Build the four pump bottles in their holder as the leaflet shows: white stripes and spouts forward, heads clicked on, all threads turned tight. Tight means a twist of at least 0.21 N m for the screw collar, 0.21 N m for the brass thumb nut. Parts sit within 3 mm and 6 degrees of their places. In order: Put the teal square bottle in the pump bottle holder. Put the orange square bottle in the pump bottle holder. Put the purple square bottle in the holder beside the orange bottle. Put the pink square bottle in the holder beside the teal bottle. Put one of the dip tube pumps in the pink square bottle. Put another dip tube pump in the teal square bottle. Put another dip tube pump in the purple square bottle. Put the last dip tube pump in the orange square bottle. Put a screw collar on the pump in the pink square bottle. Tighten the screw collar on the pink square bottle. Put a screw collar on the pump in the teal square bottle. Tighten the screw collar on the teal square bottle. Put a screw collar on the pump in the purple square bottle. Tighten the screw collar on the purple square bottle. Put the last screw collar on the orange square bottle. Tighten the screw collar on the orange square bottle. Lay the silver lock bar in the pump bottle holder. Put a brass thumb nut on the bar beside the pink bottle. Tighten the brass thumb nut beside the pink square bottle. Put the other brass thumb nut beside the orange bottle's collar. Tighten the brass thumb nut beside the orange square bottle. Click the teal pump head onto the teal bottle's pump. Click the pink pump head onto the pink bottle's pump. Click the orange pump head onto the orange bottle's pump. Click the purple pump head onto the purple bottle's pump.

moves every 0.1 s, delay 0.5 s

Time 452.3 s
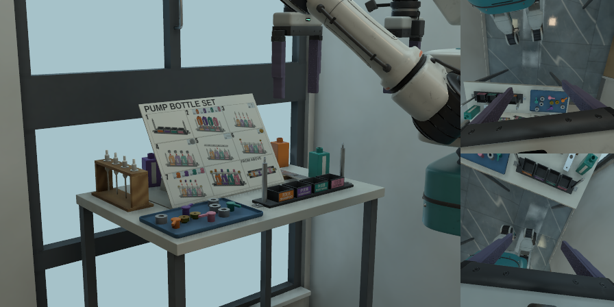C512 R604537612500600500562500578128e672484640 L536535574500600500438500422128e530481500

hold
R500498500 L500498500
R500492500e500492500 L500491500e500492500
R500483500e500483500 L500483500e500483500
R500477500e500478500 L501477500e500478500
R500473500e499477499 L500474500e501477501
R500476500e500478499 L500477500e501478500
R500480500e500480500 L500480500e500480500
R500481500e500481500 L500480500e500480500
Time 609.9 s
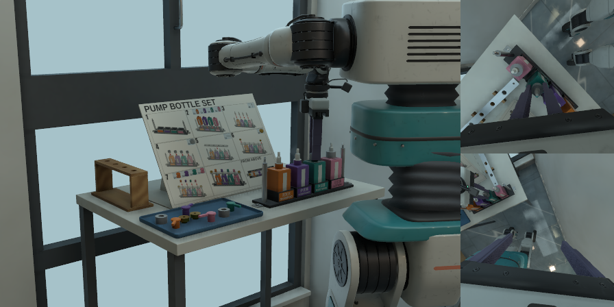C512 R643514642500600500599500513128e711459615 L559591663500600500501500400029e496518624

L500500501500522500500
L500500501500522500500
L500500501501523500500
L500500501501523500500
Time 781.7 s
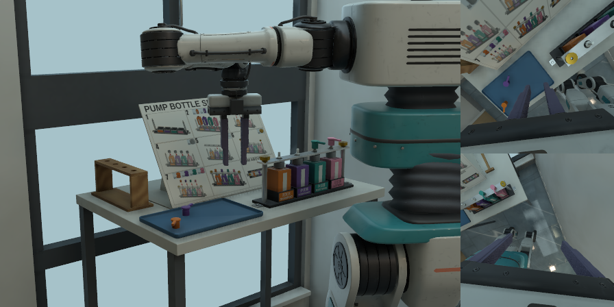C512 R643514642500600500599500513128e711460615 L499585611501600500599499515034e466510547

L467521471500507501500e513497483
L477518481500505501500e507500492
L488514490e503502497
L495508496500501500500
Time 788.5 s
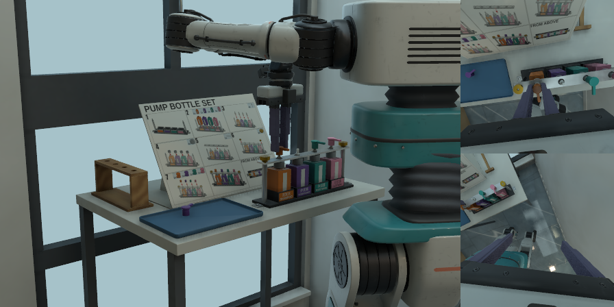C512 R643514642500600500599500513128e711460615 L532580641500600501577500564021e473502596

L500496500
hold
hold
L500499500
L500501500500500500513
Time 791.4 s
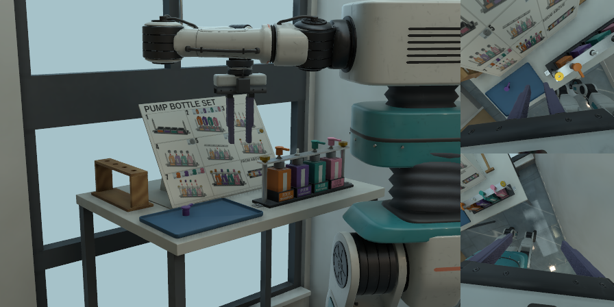C512 R643514642500600500599500513128e711460615 L503574625500600500598500519034e465507560

L471529484500515501500
L482522490501510501500
L491516495501505501500
L497508498500502500500
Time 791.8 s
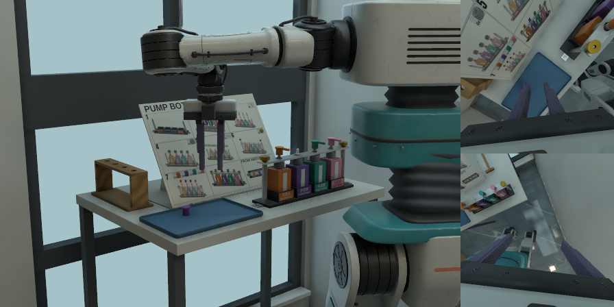C512 R643514642500600500599500513128e711460615 L487587616500600500600499490034e468511542

L499502500
hold
L500500500
L500501500
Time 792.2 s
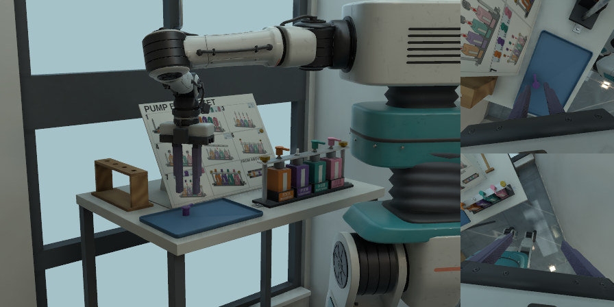C512 R643514642500600500599500513128e711460615 L472601607500600500594500465034e470512536

L500506500500501500500
L500511501500502500500
L500514501500502500500
L499515500
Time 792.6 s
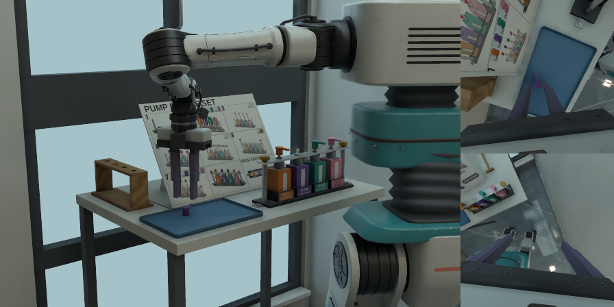C512 R643514642500600500599500513128e711460615 L471604607500600500593500463034e469511536

L499513500
L500509499
L500505500
hold
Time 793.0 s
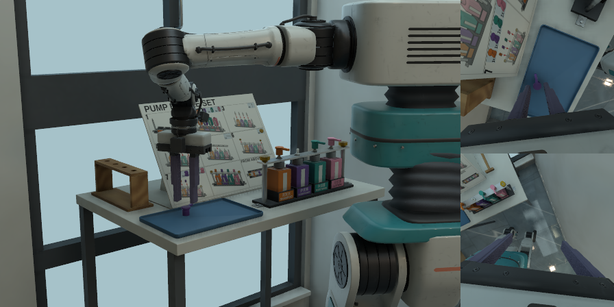C512 R643514642500600500599500513128e711460615 L471607607500600500592500462034e469511537

hold
L500500500500500500465
hold
hold
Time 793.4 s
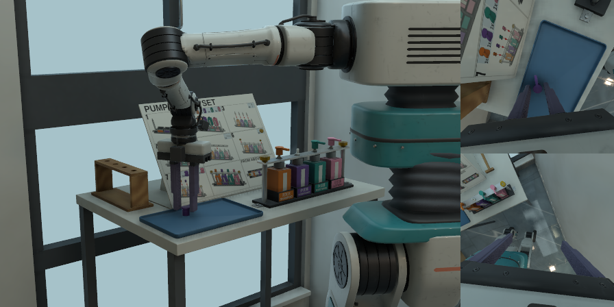C512 R643514642500600500599500513128e711460615 L471612607500600500592500461034e468511540

hold
hold
hold
L500490500e502503494
L501478500e504504487
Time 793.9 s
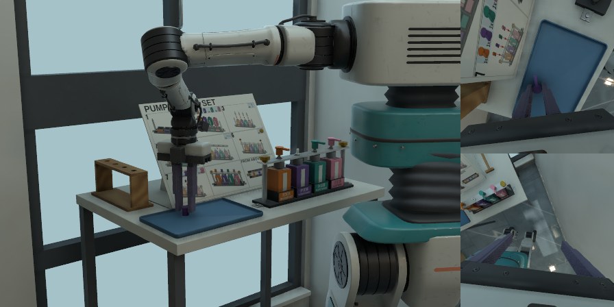C512 R643514642500600500599500513128e711460615 L471612607500600500592500461022e468511540

L502463501500501500500e505503484
L503452502500503500500e505503487
L510449507499508500500
L519451513499515500500
L531461521499524500500
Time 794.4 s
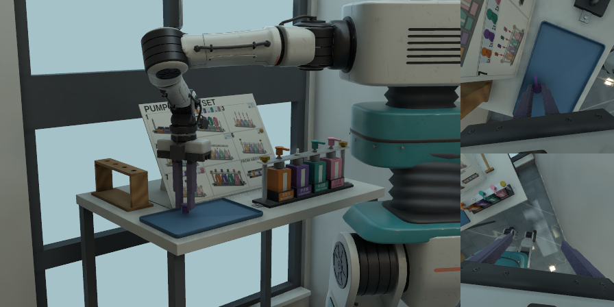C512 R643514643500600500599500513128e711460615 L471609607500600500592500461021e468511539

L540472526499531500500
L545483530500535500500
L547490532500537499500
L548493533500537499500
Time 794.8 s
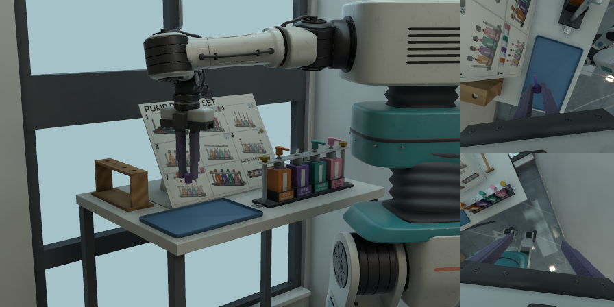C512 R643514642500600500599500513128e711460615 L474589609500600501588500453021e470512534

L548493533500537499500
L548493532500537499500e505488558
L548492532500537499500e511486560
L547492533501537500500e515487557
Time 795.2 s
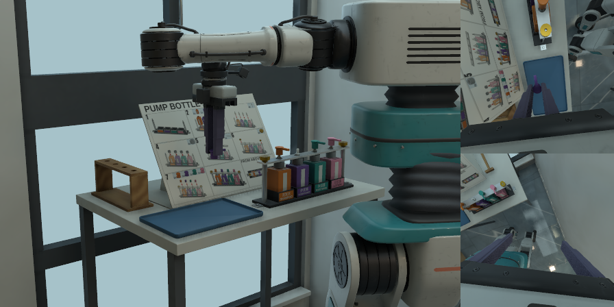C512 R643514642500600500599500513128e711460615 L491578621499600500557500418021e466510548

L547493532501537499500e520488554
L547493532501536499500
L545494531500535499500
L539497526500531500500
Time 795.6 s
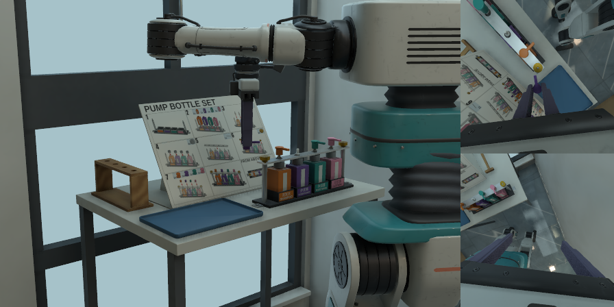C512 R643514642500600500599500513128e711460615 L512575635500600499503499400021e466505573

L531500521501524500500
L520505514501516499500
L511508507501509499500
L504506503
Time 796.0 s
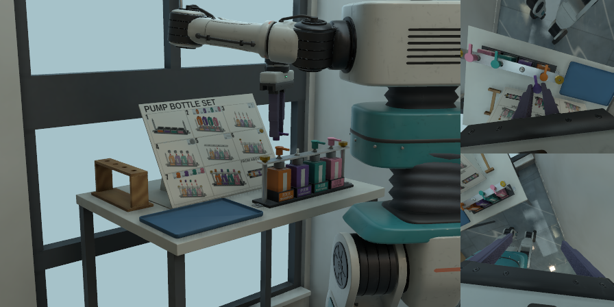C512 R643514642500600500599500513128e711460615 L533571650500600500449500414021e474499599

L501502501500501500500
L500500500
hold
L500500499
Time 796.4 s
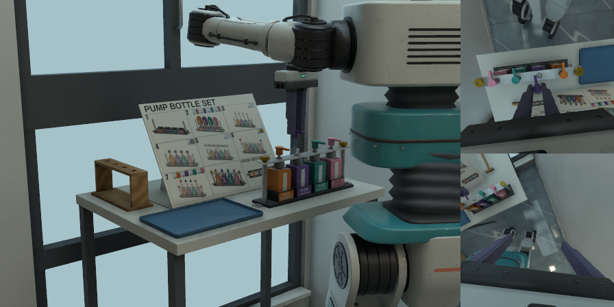C512 R643514642500600500599500513128e711460615 L545572658500600500424500435021e484499613

L500501496
L500501492
L500501490
L500502491500501500500
L500503492
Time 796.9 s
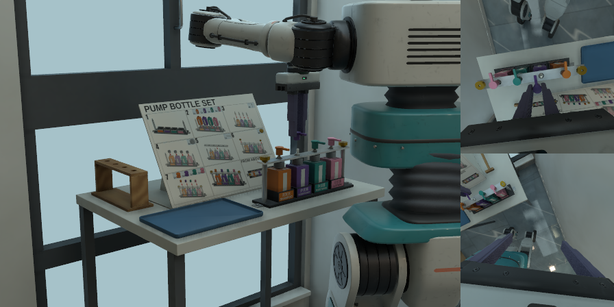C512 R643514642500600500599500513128e711460615 L546573658500600500423500436021e485500614

L500504493
L500506495
L500507497
L500506499
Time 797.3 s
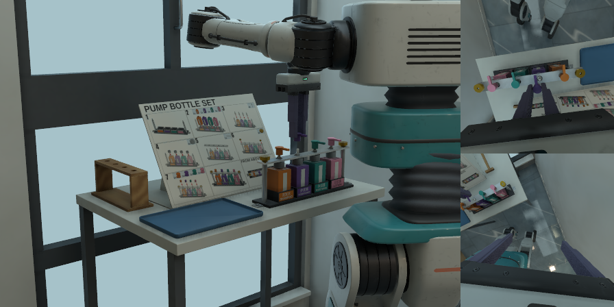C512 R643514642500600500599500513128e711460615 L546574655500600500423500436021e484500613

L500506500
L500507500
L501508500
L500507500
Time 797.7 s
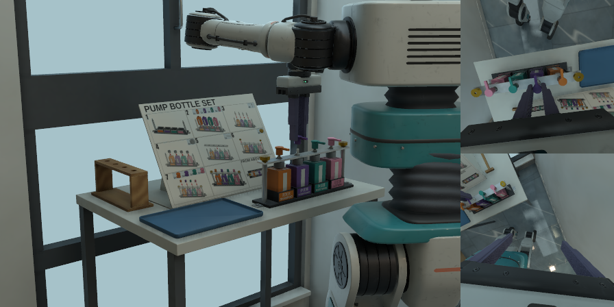C512 R643514642500600500599500513128e711460615 L546575652500600500422500437021e483501612

L500507500
L500508500
L500510500
hold
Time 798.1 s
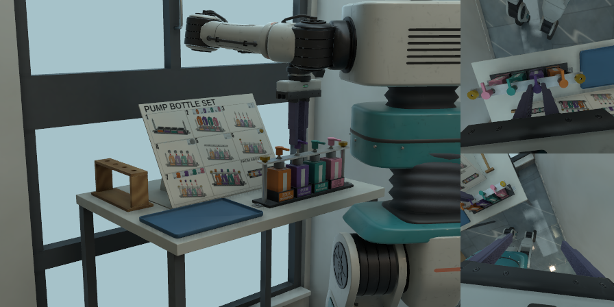C512 R643514642500600500599500513128e711460615 L546578652500600500422500437021e483502612

hold
L500505500
L500501500
L500498500e498496498
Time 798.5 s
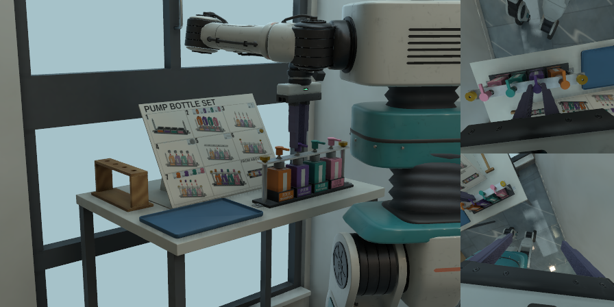C512 R643514642500600500599500513128e711460615 L546580652500600500422500437021e483503612

L500495500e498495498
Le499497499
hold
hold
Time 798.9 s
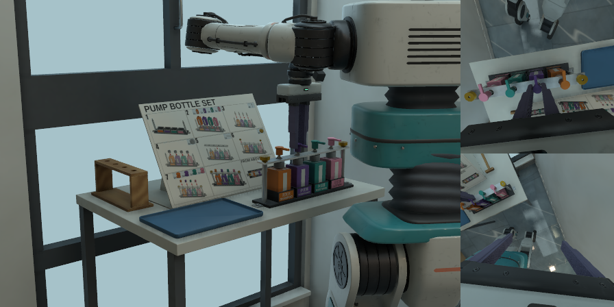C512 R643514642500600500599500513128e711460615 L546580652499600500422500437021e483503612

L500499500
L500501500500500500513
hold
hold
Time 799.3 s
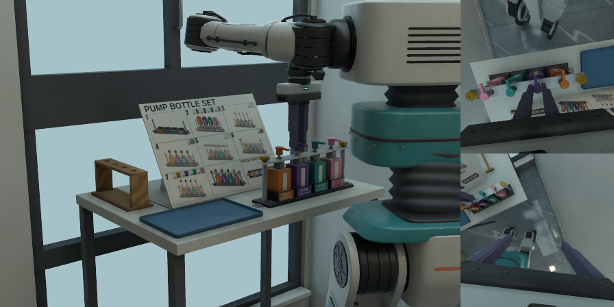C512 R643514643500600500599500513128e711460615 L546580652500600500422500437021e483502612

L500501500
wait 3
L500491500
L500479500500500500540
L500469499500500500540
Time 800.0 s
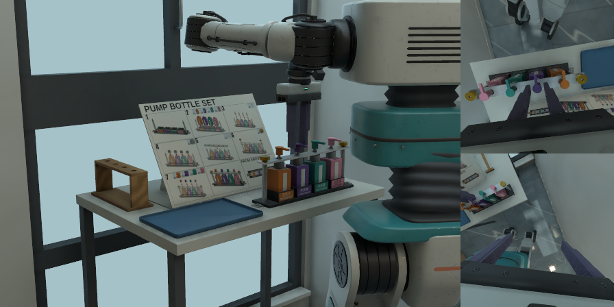C512 R643514642500600500599500513128e711460615 L546580652500600500422500437034e483502612

L500462499500500500540
L500453500500500500540
L500447501500500500540e503474496
L501449500500500500524
L501456500
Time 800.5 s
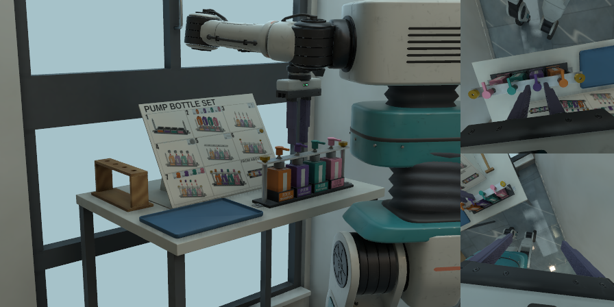C512 R643514642500600500599500513128e711460615 L546576652500600500422500437034e483500612

L500468500499500500500
L500480500
L500491500
hold
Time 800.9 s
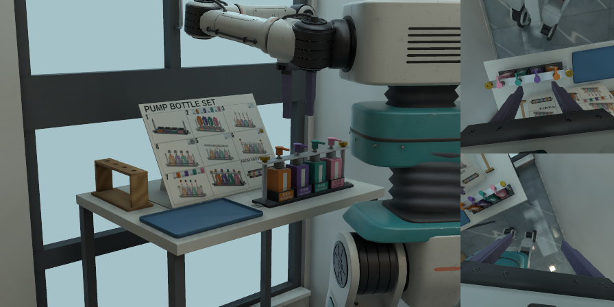C512 R643514642500600500599500513128e711460615 L546556652500600501422500437074e483492610

hold
hold
hold
L500500500
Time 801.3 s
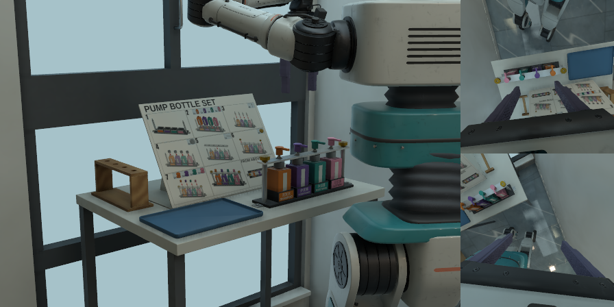C512 R643514642500600500599500513128e711460615 L546541652500600500422500437090e485486609

hold
hold
hold
hold
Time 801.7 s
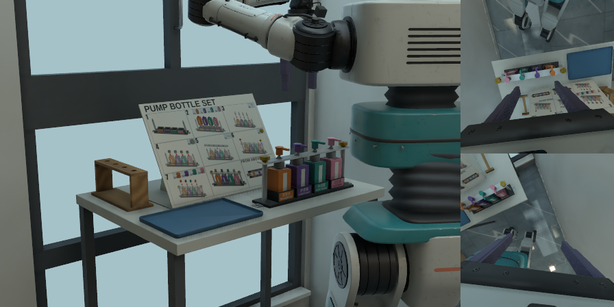C512 R643514642500600500599500513128e711460615 L546540652500600500422500437090e485486610

hold
hold
hold
hold
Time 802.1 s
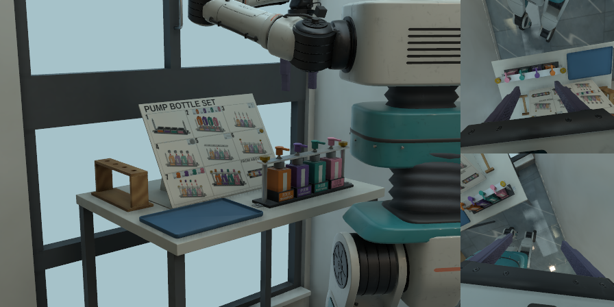C512 R643514642500600500599500513128e711460615 L546540652500600500422500437090e485486610

done
